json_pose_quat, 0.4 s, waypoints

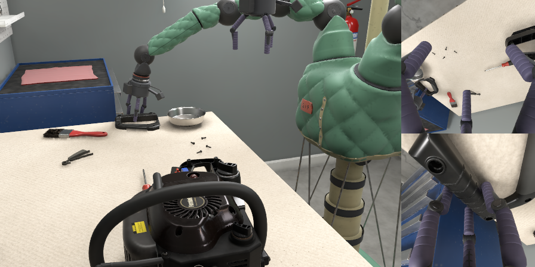R 746 -363 19, 20 -8 -98, 10 99 -6, 44. L 469 157 338, 0 0 -100, 0 100 0, 102. Camera 895 1092 504, -26 -89 -36, -96 28 -1
{"right": {"position": [0.746, -0.363, 0.019], "rotation": [0.104, 0.046, 0.993, -0.037], "gripper": 0.044}, "left": {"position": [0.469, 0.157, 0.338], "rotation": [0.001, 0.000, -1.000, -0.001], "gripper": 0.102}}

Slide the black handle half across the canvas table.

{"right": {"position": [0.745, -0.361, 0.033], "rotation": [0.102, 0.047, 0.993, -0.041], "gripper": 0.035}, "left": {"position": [0.469, 0.156, 0.338], "rotation": [0.001, 0.000, -1.000, 0.000]}}
